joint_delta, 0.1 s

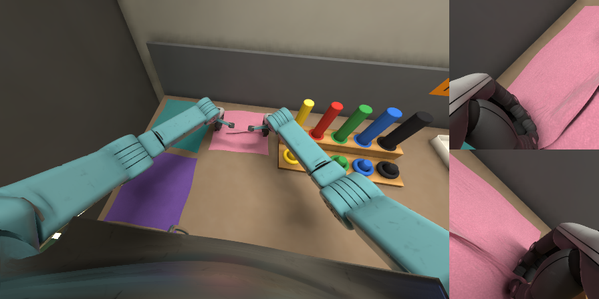R joints 45 3 -42 55 4 -55 41, 609 -95 811, 0 0 -100, 100 -3 0, 3, tips 17 38 120, 21 52 121, 5 60 122. L joints 49 9 -53 54 16 -52 41, 614 110 811, -1 0 -100, -100 3 1, 0, tips 16 -37 120, 20 -47 120, 5 -56 121. Torso joints 370. Base. Head 9 57. Camera 116 10 1412, 53 8 -84, 15 -99 0

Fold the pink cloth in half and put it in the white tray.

R500498500490499507501497t501517494i499486496m500493500 L499499500497497505502500t502487495i500511497m500507499 B500500500 E499500
